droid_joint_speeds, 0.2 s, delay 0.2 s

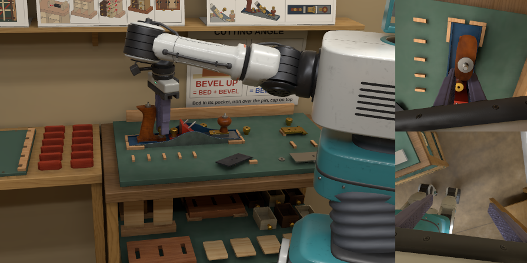R joints 122 55 -80 130 -51 105 -98, 269 -200 302, 0 0 -100, 0 -100 0, 128. L joints 52 104 -69 97 97 -73 126, 291 601 65, 0 0 -100, 73 69 0, 23. Torso joints 361. Base. Camera -977 162 682, 88 23 -42, 27 -96 4

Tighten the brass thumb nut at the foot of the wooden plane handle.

[0.00, 0.00, 0.00, 0.00, 0.00, 0.00, 0.00, 0.00, -0.03, 0.03, 0.01, 0.02, 0.01, 0.03, -1.76, 0.74, 0.000, 0.000, 0.000, 0.00]
